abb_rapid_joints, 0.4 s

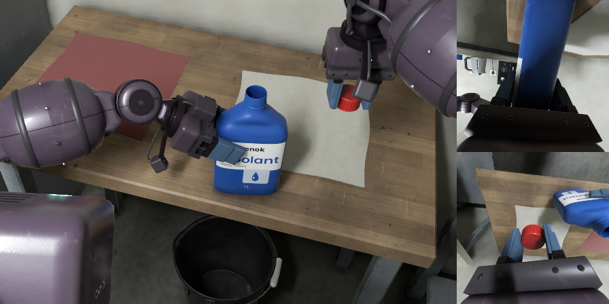R joints 104 58 -67 83 -89 94 -148, 764 -191 1002, 1 -1 -100, -28 96 -1, 38. L joints 73 41 -51 86 101 -35 -44, 743 -28 876, 21 -89 -41, 97 23 -1, 57. Torso joints 142. Camera 129 -145 1519, 67 14 -73, 26 -97 5
T_ROB_R: MoveAbsJ [103.6,57.9,-67.2,82.7,-89.1,94.0,-148.2], vmax, fine, tool0;
T_ROB_R: g_MoveTo 38.1;
T_ROB_L: MoveAbsJ [73.4,40.7,-50.6,86.3,100.6,-35.3,-43.9], vmax, fine, tool0;
T_ROB_L: g_MoveTo 56.5;
Set_torso [142.1];

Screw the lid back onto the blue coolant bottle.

T_ROB_R: MoveAbsJ [107.8,49.0,-67.3,81.4,-89.0,96.2,-140.0], vmax, fine, tool0;
T_ROB_R: g_MoveTo 30.1;
T_ROB_L: MoveAbsJ [73.4,40.7,-50.6,86.4,100.6,-35.3,-43.9], vmax, fine, tool0;
T_ROB_L: g_MoveTo 50.7;
